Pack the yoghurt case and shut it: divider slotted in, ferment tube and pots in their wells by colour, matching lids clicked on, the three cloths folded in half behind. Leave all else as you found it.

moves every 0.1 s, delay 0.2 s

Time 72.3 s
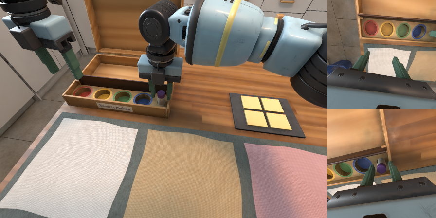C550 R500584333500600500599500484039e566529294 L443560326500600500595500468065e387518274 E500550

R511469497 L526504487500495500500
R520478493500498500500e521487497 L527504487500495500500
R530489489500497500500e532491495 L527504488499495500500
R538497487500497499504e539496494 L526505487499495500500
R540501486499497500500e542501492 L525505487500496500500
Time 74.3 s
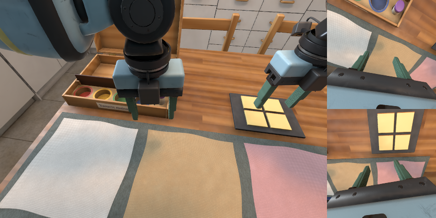C550 R572570308500600500600500505068e633529258 L499569298500600500600500504068e423513289 E500550

R509500496499499499500 L506501497
hold
hold
hold
hold
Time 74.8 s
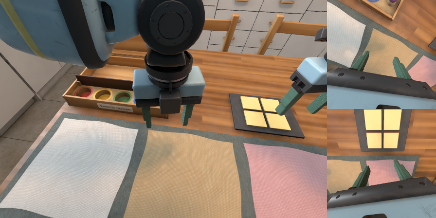C550 R580570305500600500600500507068e635530254 L504571296500600500600500507068e426513290 E500550

B500499500
B500496499
L500500500 B500493498
B500491497
B499489496
B499486495
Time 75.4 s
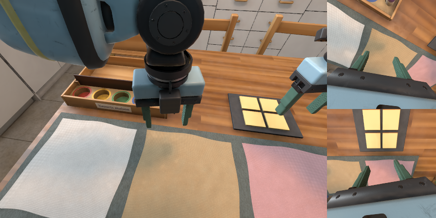C550 R580570305501600500600499507068e636530254 L504570296500600500600500507068e427513290 E500550

B499483495
B499481494
B499479493
B499477492
B499475492
